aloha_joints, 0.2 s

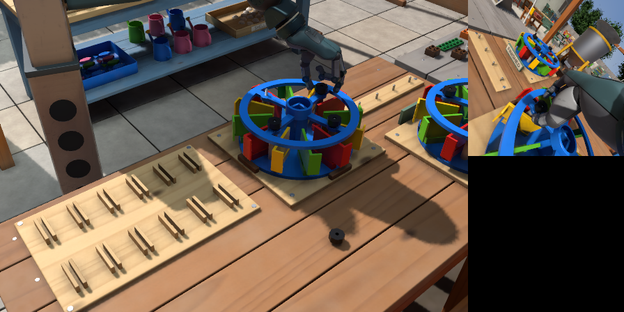R joints 46 45 119 -30 0, 446 -379 110, 10 -10 -99, 69 -71 14, 27, tips 15 18 124, 15 75 125, 7 43 74. Torso joints 724. Base. Camera -54 -1188 680, 26 72 -64, 94 -34 0
[0.804, 0.792, 2.078, -0.516, 0.003, 0.28, 0.015, 0.018, 0.124, 0.015, 0.075, 0.125, 0.007, 0.043, 0.074, 0.724, 0.000, 0.000, 0.000]

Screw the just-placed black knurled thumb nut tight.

[0.802, 0.784, 2.017, -0.331, 0.005, 0.29, 0.015, 0.018, 0.124, 0.015, 0.076, 0.125, 0.006, 0.044, 0.075, 0.724, 0.000, 0.000, -0.001]
